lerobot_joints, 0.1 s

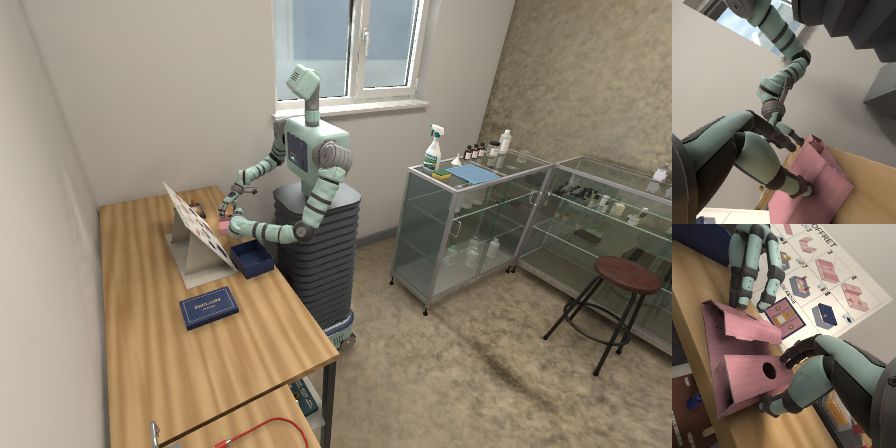R joints -11 45 -22 125 34 -50 30, 344 -225 34, 21 9 -97, 89 40 23, 54, tips 13 6 105, 18 73 105, 4 73 105. L joints 28 11 -44 78 122 -67 -78, 329 -121 59, -4 -68 -73, 35 68 -65, 46, tips 12 2 104, 18 -47 107, 4 -66 105. Torso joints 350. Base. Camera 698 1247 864, -48 -71 -51, -84 54 5
{"right_j1.pos": -10.9, "right_j2.pos": 44.5, "right_j3.pos": -22.1, "right_j4.pos": 125.4, "right_j5.pos": 33.9, "right_j6.pos": -49.7, "right_j7.pos": 29.8, "right_grip.pos": 67, "right_thumb_x.pos": 12.8, "right_thumb_y.pos": 5.9, "right_thumb_z.pos": 104.6, "right_index_x.pos": 18.2, "right_index_y.pos": 72.8, "right_index_z.pos": 104.9, "right_middle_x.pos": 3.6, "right_middle_y.pos": 73.0, "right_middle_z.pos": 105.4, "left_j1.pos": 28.2, "left_j2.pos": 10.9, "left_j3.pos": -44.4, "left_j4.pos": 78.2, "left_j5.pos": 121.7, "left_j6.pos": -67.0, "left_j7.pos": -78.1, "left_grip.pos": 57, "left_thumb_x.pos": 12.4, "left_thumb_y.pos": 2.2, "left_thumb_z.pos": 104.5, "left_index_x.pos": 18.1, "left_index_y.pos": -47.4, "left_index_z.pos": 106.6, "left_middle_x.pos": 3.7, "left_middle_y.pos": -65.9, "left_middle_z.pos": 105.4, "t1.pos": 350.2, "forward.pos": 0.0, "left.pos": 0.0, "turn_left.pos": 0.0}

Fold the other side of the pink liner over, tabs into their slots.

{"right_j1.pos": -10.2, "right_j2.pos": 44.6, "right_j3.pos": -22.7, "right_j4.pos": 124.5, "right_j5.pos": 34.8, "right_j6.pos": -50.3, "right_j7.pos": 29.8, "right_grip.pos": 68, "right_thumb_x.pos": 13.1, "right_thumb_y.pos": 5.6, "right_thumb_z.pos": 104.4, "right_index_x.pos": 18.2, "right_index_y.pos": 72.9, "right_index_z.pos": 104.9, "right_middle_x.pos": 4.5, "right_middle_y.pos": 73.2, "right_middle_z.pos": 107.1, "left_j1.pos": 28.5, "left_j2.pos": 10.7, "left_j3.pos": -44.2, "left_j4.pos": 77.7, "left_j5.pos": 122.0, "left_j6.pos": -67.3, "left_j7.pos": -78.3, "left_grip.pos": 53, "left_thumb_x.pos": 11.9, "left_thumb_y.pos": 1.1, "left_thumb_z.pos": 104.9, "left_index_x.pos": 18.1, "left_index_y.pos": -42.8, "left_index_z.pos": 104.0, "left_middle_x.pos": 3.7, "left_middle_y.pos": -65.6, "left_middle_z.pos": 105.4, "t1.pos": 349.9, "forward.pos": 0.0, "left.pos": 0.0, "turn_left.pos": 0.0}
